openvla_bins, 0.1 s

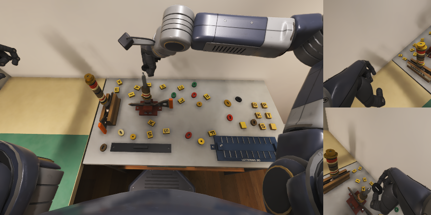R -54 -139 507, -17 54 83, -32 -82 47, 13, tips 17 27 107, 17 65 108, 7 45 63, -10 43 56, -22 42 51. L -491 -118 452, 9 51 86, -19 85 -49, 26, tips 16 -19 107, 16 -75 108, 6 -44 74, -10 -40 66, -21 -39 59. Base. Head 1 60. Camera 1413, 0 -50 -87

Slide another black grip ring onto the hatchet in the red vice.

124 129 129 128 127 126 0 128 128 128 128 128 128 128 128 128 128 128 128 128 128 128 128 128 128 128 128 128 67 128 128 128 128 128 128 128 128 128 128 128 128 128 128 128 128 128 128 128 128
